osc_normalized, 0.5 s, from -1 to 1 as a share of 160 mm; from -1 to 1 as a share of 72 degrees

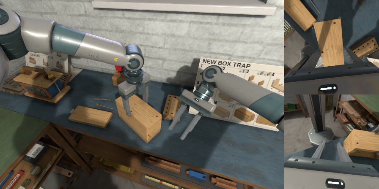R 552 -89 116, -61 36 -71, 50 87 1, 50. L 618 106 133, 0 0 -100, 87 -50 -1, 93. Base. Camera 226 -61 636, 67 24 -70, 29 -95 -4

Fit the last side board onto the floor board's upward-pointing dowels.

[0.007, 0.001, -0.004, 0.000, 0.000, 0.000, 0.22, 0.010, 0.001, 0.145, -0.001, 0.004, 0.000, -0.30, 0.000, 0.000, 0.000]
